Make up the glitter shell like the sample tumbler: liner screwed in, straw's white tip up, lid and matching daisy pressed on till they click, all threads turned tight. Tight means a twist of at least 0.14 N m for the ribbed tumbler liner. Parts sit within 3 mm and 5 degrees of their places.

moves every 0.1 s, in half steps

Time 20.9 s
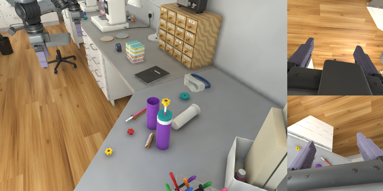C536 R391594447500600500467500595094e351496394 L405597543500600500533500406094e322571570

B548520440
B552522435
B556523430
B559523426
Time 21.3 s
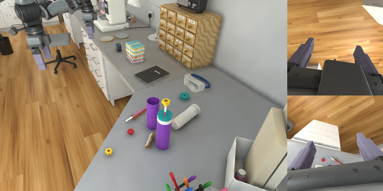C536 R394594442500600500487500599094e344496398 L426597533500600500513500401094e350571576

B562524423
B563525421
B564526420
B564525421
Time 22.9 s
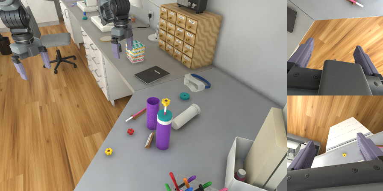C536 R392594422500600500554500584094e325495421 L476597472500600500447500415094e448571552

hold
hold
hold
hold
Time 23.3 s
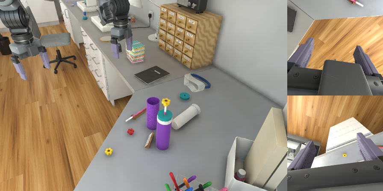C536 R392594422500600500553500585094e325495421 L475597472500600500447500415094e447571552

R515496497496494492494 L510492485493500492500
R532494492492488481500 L522480466486500482500
R551490487488480470500 L533466445476500469500
R570486486481474462500e444630522 L543456427467500458500
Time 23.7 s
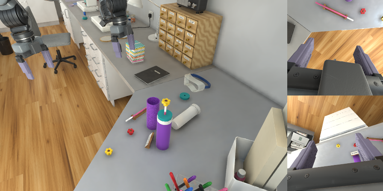C536 R401592420518598494543498590088e319505423 L481591462518598486446498416094e450570551

R582482486473470453500e449648539 L551446416462502452500
R586480481468470450500 L555440411460502448500
R586474478464470449500 L555440408458502444500
R587472480461472449500 L553446414458502444500
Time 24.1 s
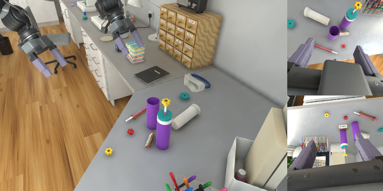C536 R420587416555581480522509597088e309535433 L493579443553575460444495417094e458565551

R585472480457476451500 L541466438464504446500
R585470480454478451500 L528492464472506452500
R583470482452478452500 L515516491482506465500
R579468484445480457500e514582567 L504524508493506479500
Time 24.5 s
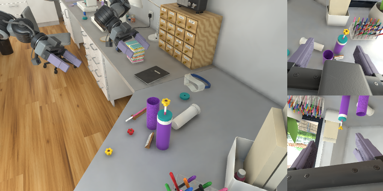C536 R438581412583547470513536592088e307558450 L498578437570547446440499420094e466561553

R569470493431478474500 L500518510499504492500
R555476505418476494500 L498506503500502497500
R536484516411476516500
R517492526412476535500 L500500500
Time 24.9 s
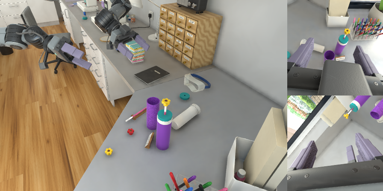C536 R448576414588529463496583555088e311565454 L498580438570545445439500421094e468561555

R504498531416474546500
R495502532421474552500
R488504534427472557500
R486504534431470558500
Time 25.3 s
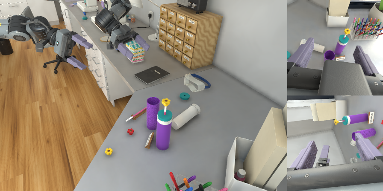C536 R447577421582541461454589497088e311556444 L498580438570545445438500421094e468561555

R483506535435466560500
R483508538439462561500
R483506535444460558500
R482506532449460554500
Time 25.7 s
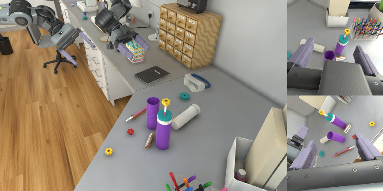C536 R443578429571558460431548446088e317543432 L498580438570545445439500421094e468561555

R481506531456460552500
R484506530460460550500
R487504523467464542500
R492504517479474530500e565502480
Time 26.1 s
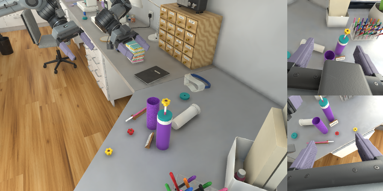C536 R440579435561568460441506419088e332545426 L498580438570545445439500421094e468561555

R494504511489486517500e541490484
R498502503497494508500
hold
hold
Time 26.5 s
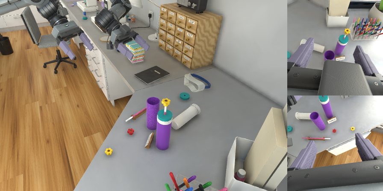C536 R439579436559571461445500417088e337543424 L498580438570546445438500421094e468561555

hold
R500502500 L500502500
R500508500e503510500 L500508500e498508499
R500518500e506520499 L500518500e498518499
R502528501e503528500 L500526500e500526500
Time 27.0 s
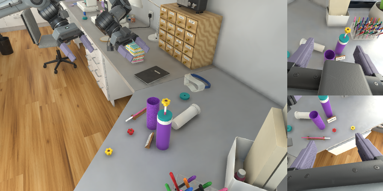C536 R439582436559571461444500417088e337546424 L498583438570546445439500421094e468564555

R500534500e503536500 L500534500e500534500
R499542502e500542500 L500542500e500542500
R499548502e496544502 L500548500e498544499
R500554500e489544504 L500554500e497544500
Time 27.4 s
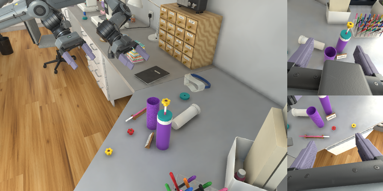C536 R439592436559571461445500417088e336554424 L498592438570545445439500421094e468572555

R501550498e493542502 L500550500e497542500
R500542500e500540500 L499542502e498542499
R500538500e503540500 L500538500e500540500
R498540499e500542500 L500542500e500540500
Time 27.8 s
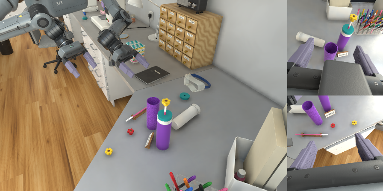C536 R439602436559571461444500417088e336564425 L498602438570546445438500421094e467582555

R500542500e500542500 L500544500e500542500
R500544500e500542500 L500544500e498542499
R500540500e503542500 L500540500e500542500
R498540499e503542500 L500540500e500542500
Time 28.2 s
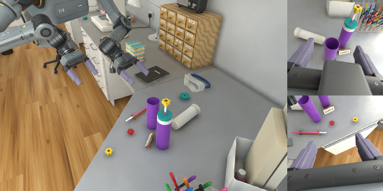C536 R439610436559571461444500417088e336573425 L498611438570546445438500421094e467591555

R500544500e500544500 L502542501e500542500
R500544500e500542500 L500544500e500542500
R500544500e500542500 L500544500e498542499
R500540500e503542500 L500540500e500542500
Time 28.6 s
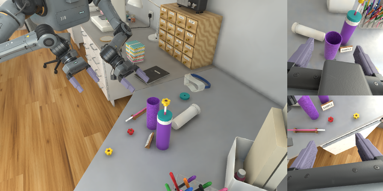C536 R439620436559571461445500417088e335583425 L498620438570546445439500421094e467601555

R500542500e502542501 L500542500e500542500
R500542500e500542500 L500542500e500540500
R500542500e503542500 L500542500e500540500
R500540500e503542500 L500540500e500540500
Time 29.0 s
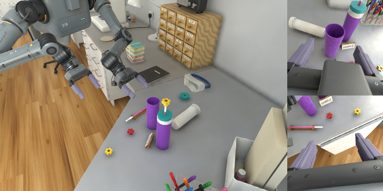C536 R439629436559571461444500417088e336592425 L498630438570546445438500421094e467610555

R500540500e500542500 L500540500e500542500
R500542500e500542500 L500542500e498542499
R500542500e500542500 L500542500e498542499
R500542500e500540500 L500540500e500540500
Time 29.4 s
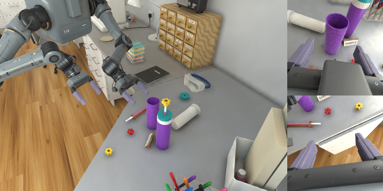C536 R439639436559571461445500417088e336602425 L498640438570546445439500421094e467620555

R500536500e504540498 L500536500e501538498
R498528499e512538497 L500530500e503536500
R500520500e511528496 L500520500e503526500
Re506514499 Le501512498
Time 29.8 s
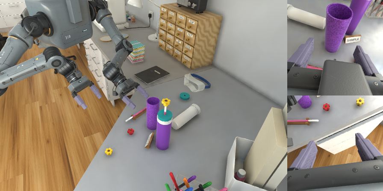C536 R439645436559571461445500417088e337609424 L498646438570546445439500421094e468627555

L500502500
R500502500
hold
hold
hold
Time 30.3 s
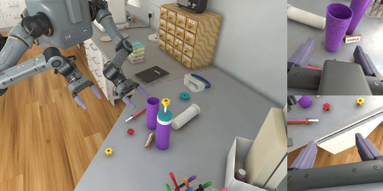C536 R439645436559571461445500417088e337610424 L498646438570546445438500421094e468628555

L508510493
L517520488
L526528483
L534532476
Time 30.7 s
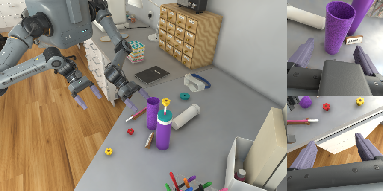C536 R439645436559571461444500417088e337610424 L500648436570545445439500421094e466628554

L538528471
L539520470
L540512468
L538510469
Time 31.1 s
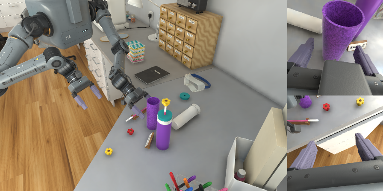C536 R439645436559571461444500417088e337610424 L510654429570546445439500421094e462625547

L530508475
L521506483
L512502491
R500500500
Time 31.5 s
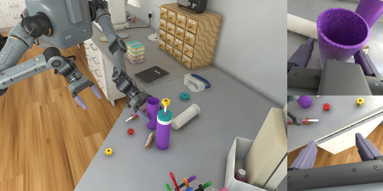C536 R439645436559571461445500417088e337610424 L515656425570545445439500421094e459620542

hold
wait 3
L499500502500500500460
L499500502500500500460
L499500502500500500460
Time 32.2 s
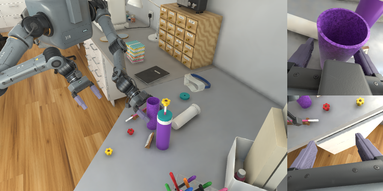C536 R439645436559571461445500417088e337610424 L515655425570546445438500421094e459620542

hold
L500502500500500500460
L502502501500500500460
L502502501500500500490
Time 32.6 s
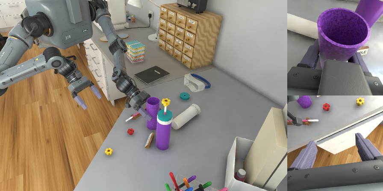C536 R439645436559571461445500417088e337610424 L515655425570545445438500421064e459621543

L502502501500498500490
L500502500500498500490
L500498500500500500500
L500486500
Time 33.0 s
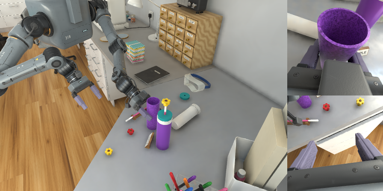C536 R439645436559571461445500417088e337610424 L515655425571545446439500421064e459620542

L497466500
L486446502500502500500
L469436504500504500500
L434452512500508500500e520516526
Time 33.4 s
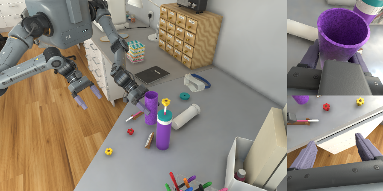C536 R439645436559571461445500417088e337610424 L511645425569546444438500422064e462621545

L400476518500512500500e515526532
L383492520500514500500
L381494518498514499500
L392494517498512499500
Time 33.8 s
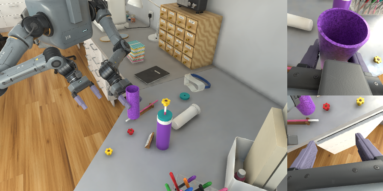C536 R439645436559571461445500417088e337610424 L487641430564545438430500429064e464627551

L409496515500510500500
L433498511500508500500
L457498507500506500500
L480498502
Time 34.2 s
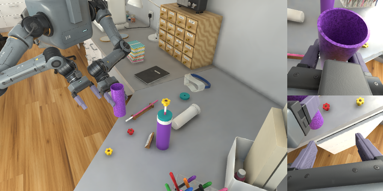C536 R439645436559571461445500417088e337610424 L472641433560545434426500433064e465628552

hold
hold
hold
B503505501
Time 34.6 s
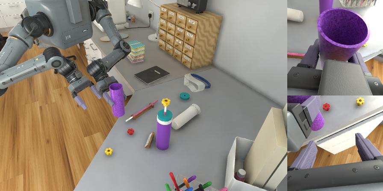C536 R439645436559571461445500417088e337610424 L471641433559545434426500433064e464628552

B508513502
B514522502
B519531503
B524539504
